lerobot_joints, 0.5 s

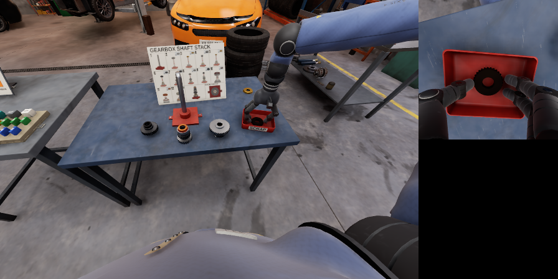R joints 122 48 -126 119 -70 13 81, 663 -300 24, 0 2 -100, 24 97 2, 61, tips 0 -41 174, 15 43 176, -15 42 175. Torso joints 495. Base. Camera 131 -11 526, 63 -4 -77, -6 -100 0
{"j1.pos": 122.0, "j2.pos": 48.5, "j3.pos": -125.6, "j4.pos": 119.3, "j5.pos": -69.9, "j6.pos": 12.8, "j7.pos": 80.5, "grip.pos": 40, "thumb_x.pos": 0.0, "thumb_y.pos": -40.7, "thumb_z.pos": 173.7, "index_x.pos": 15.2, "index_y.pos": 43.3, "index_z.pos": 175.7, "middle_x.pos": -15.2, "middle_y.pos": 42.4, "middle_z.pos": 175.4, "t1.pos": 495.3, "forward.pos": 0.0, "left.pos": 0.0, "turn_left.pos": 0.0}

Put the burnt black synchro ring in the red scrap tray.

{"j1.pos": 122.4, "j2.pos": 48.6, "j3.pos": -125.4, "j4.pos": 119.4, "j5.pos": -70.2, "j6.pos": 13.3, "j7.pos": 80.4, "grip.pos": 46, "thumb_x.pos": 0.0, "thumb_y.pos": -47.0, "thumb_z.pos": 177.2, "index_x.pos": 15.2, "index_y.pos": 46.0, "index_z.pos": 178.2, "middle_x.pos": -15.2, "middle_y.pos": 45.7, "middle_z.pos": 178.2, "t1.pos": 495.1, "forward.pos": -0.1, "left.pos": 0.0, "turn_left.pos": 0.0}
